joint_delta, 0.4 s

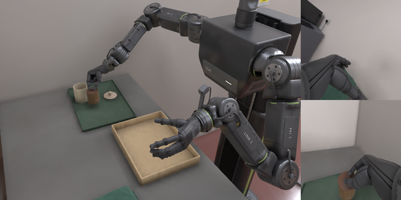R joints 81 86 -105 115 23 -35 123, 516 -388 112, 43 41 -80, 73 -68 4, 3, tips 14 28 104, 14 48 105, 6 38 53, -8 36 47, -18 35 43. L joints 12 28 -9 143 0 -73 115, 513 198 298, 80 -57 -19, -58 -82 5, 81, tips 13 10 103, 18 -89 104, 3 -89 105, -11 -90 102, -24 -88 86. Torso joints 715. Base. Camera 771 633 758, -40 -72 -57, -88 48 1

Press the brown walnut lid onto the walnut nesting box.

R558534566502677445352498t502511497i502490497m500500500r500500500l500500500 L500500500499500500500500 B500500500
